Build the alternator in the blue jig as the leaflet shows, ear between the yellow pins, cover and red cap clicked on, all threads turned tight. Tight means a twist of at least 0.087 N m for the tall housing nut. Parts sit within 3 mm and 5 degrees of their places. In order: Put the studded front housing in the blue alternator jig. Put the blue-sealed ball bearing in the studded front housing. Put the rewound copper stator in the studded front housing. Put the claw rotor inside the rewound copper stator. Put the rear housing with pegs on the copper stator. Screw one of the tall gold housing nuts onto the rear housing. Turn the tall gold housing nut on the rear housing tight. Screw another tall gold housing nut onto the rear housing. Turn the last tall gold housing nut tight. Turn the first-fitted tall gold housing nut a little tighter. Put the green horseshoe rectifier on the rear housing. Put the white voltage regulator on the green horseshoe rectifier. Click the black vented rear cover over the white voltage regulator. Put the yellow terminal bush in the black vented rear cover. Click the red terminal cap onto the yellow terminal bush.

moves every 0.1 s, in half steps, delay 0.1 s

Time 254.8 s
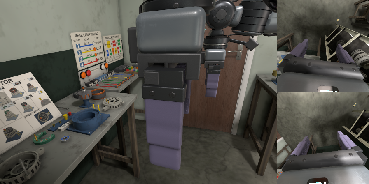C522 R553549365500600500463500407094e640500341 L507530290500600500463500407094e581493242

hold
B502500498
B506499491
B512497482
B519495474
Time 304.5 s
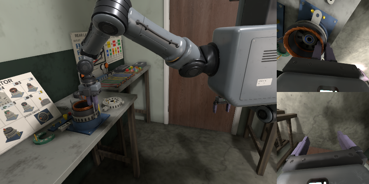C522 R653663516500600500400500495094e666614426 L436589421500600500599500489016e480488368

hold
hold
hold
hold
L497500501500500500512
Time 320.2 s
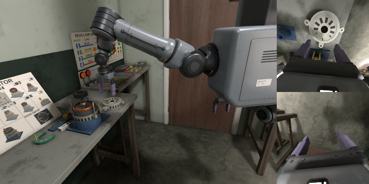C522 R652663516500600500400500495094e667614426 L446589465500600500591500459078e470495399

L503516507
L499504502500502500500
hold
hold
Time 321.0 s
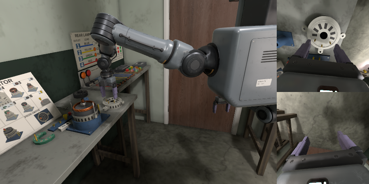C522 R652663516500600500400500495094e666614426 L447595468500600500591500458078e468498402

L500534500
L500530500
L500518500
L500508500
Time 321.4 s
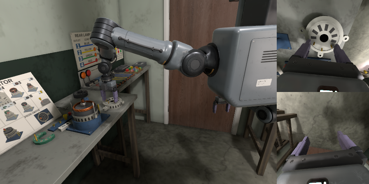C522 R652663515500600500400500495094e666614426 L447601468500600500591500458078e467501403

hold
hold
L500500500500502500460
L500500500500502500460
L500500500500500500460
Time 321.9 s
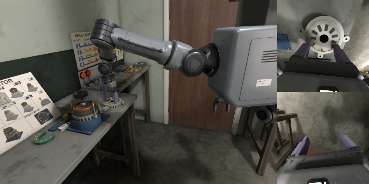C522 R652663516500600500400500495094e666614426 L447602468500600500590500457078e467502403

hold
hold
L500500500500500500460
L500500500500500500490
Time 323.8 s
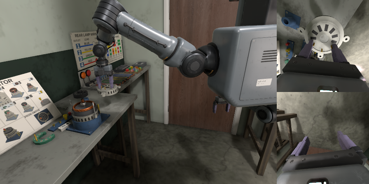C522 R652663516500600500400500495094e666614426 L444574463500600500600500491063e474487397

L491428485500462500500e534456495
L491456485500462500500e523472493
L491480485500464500500e508492491
L492494483500464500500e498504487
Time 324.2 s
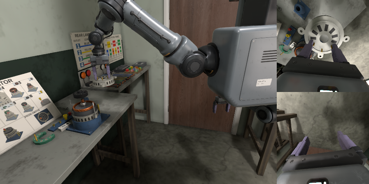C522 R653663516500600500400500495094e666614426 L442560460500600500598500519063e481477396

L490500482500464500500e498502487
L491498485502464501500e506492490
L491498485502462501500e508492491
L492498483500462500500
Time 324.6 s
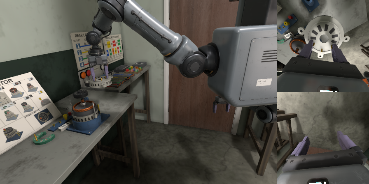C522 R653663516500600500400500495094e666614426 L441560456500600500589500546063e481477394

L490496482500464500500
L489496484500464500500
L491498485500464500500e505496491
L492498483500464500500e509490494
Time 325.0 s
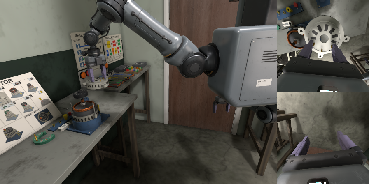C522 R653663515500600500400500495094e666614426 L438560452500600500572500570063e481478391

L492496483499462502500e502498489
L489498484501462503500e497506486
L491498485502464501500e497506486
L492496483500464500500e502498492
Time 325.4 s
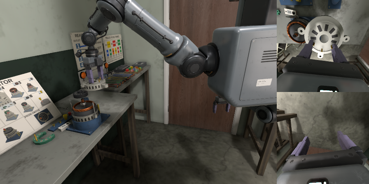C522 R653663516500600500400500495094e666614426 L437561449499600500549500587063e481478389

L490498482500464500500e509490496
L491498485500464500500e506494494
L492496483500462500500e499504490
L492496483500462500500e496508488
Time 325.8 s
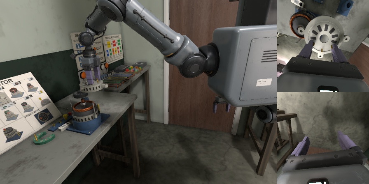C522 R653663516500600500400500495094e666614426 L435560445500600500522500598063e482477388

L490498482500464500500e497508489
L489498484500464500500e504496493
L491498485499464502500e509488496
L492496483499464502500e506494494
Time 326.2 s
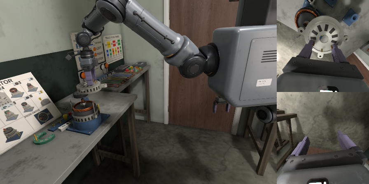C522 R653663515500600500400500495094e666614426 L433560441500600500493500600063e482478385

L492498483500462500500e499504490
L489496484502462501500e497508489
L489498484500464500500e501502491
L492498483500464500500e508492498
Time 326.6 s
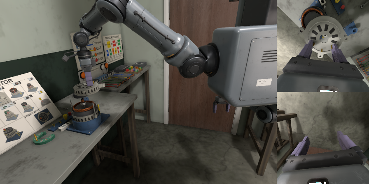C522 R653663515500600500400500495094e666614426 L431560437500600500465500594063e482479383

L492496483499464502500e507492497
L492498483499464502500e500502493
L490498482500462500500e496506491
L490498482500462500500e498504492
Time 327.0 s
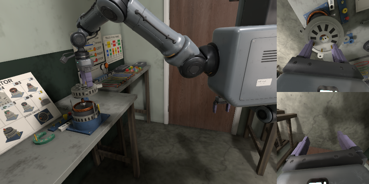C522 R653663516500600500400500495094e666614426 L429560434500600499440500580063e482478382

L491496485500464500500e507494497
L491498485500464500500e509492501
L492496483500464500500e503498495
L492498483499464502500e497506489
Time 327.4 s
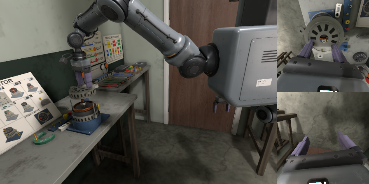C522 R653663516500600500400500495094e666614426 L427561430500600500419500559063e483478381

L491510485499468502500e493512489
L493524489500474500500e490516489
L495530492500482500500e489518491
L498530496500492500500e490516494
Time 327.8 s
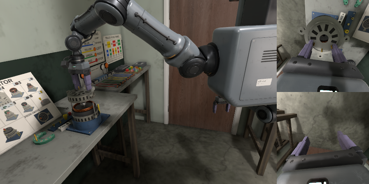C522 R653663516500600500400500495094e666614426 L425564427500600500408500539063e481481379

L500522500e495510497
L500512500
L500504500
L498500499
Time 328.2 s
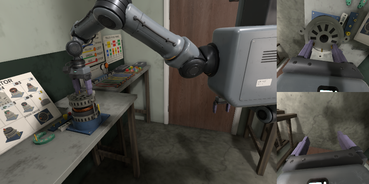C522 R653663516500600500400500495094e666614426 L425569427500600500407500538063e480483377

hold
hold
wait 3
L499502502
L499506502500498500500
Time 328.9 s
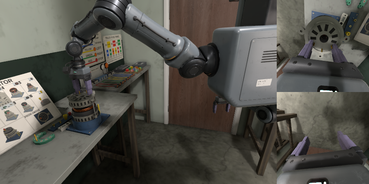C522 R653663516500600500400500495094e666614426 L425569427500600500407500538063e480484377

L500508500
L500508500
L500510500
L500508500
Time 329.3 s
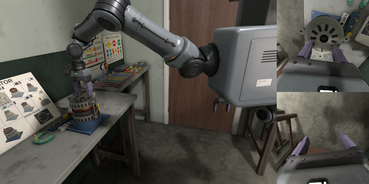C522 R653663516500600500400500495094e666614426 L425572427500600500407500537063e479485377

hold
hold
L497498501
hold
L500498500
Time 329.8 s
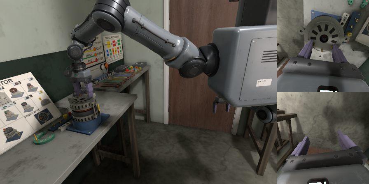C522 R653663516500600500400500495094e666614426 L425573427500600500407500537063e479485377

hold
L500498500
L500506500
L500516500
L498522499
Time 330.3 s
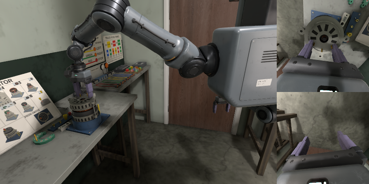C522 R653663516500600500400500495094e666614426 L425574427500600500407500537063e479486377

L498520499
hold
L500500500
hold
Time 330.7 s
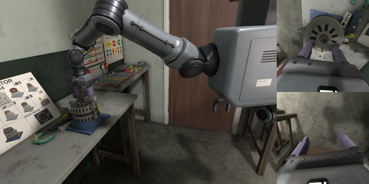C522 R653663516500600500400500495094e666614426 L425578427500600500407500537063e477488376

hold
hold
L500500500500500500510
hold
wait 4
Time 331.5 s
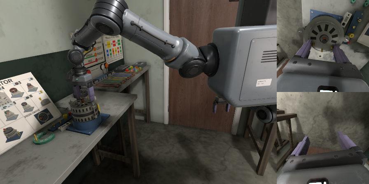C522 R652663516500600500400500495094e666614426 L425578427500600500407500537073e477488376

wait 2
L496486500500498500500
L492472498500496500488
L479462496500488500500
L466462494500478500475e502484527
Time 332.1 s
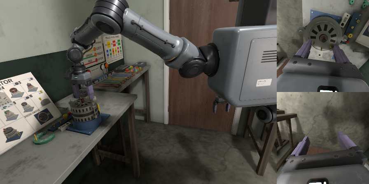C522 R653663516500600500400500495094e666614426 L424575427500600500407500536073e478487377

L456476492500472500500e495490535
L447492491500466500461
L445502490500464500500e483512539
L445502490500466500474e485510544
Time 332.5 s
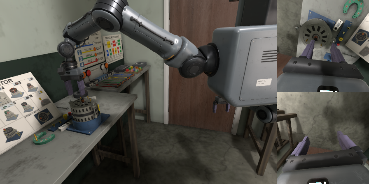C522 R652663516500600500400500495094e666614426 L415569425500600500401500515048e477486384

L445500490499466502500e482516545
L445500490499464502500e479524546
L445506490500464500500
L443516489500466500500
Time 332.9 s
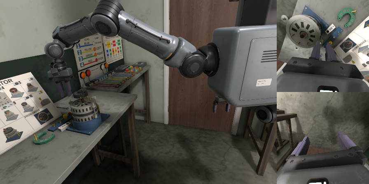C522 R652663516500600500400500495094e666614426 L403569423500600500401500488022e473489394

L444538492500466500500
L445560490499466502500
L450578490499468502500
L451584491499470502500
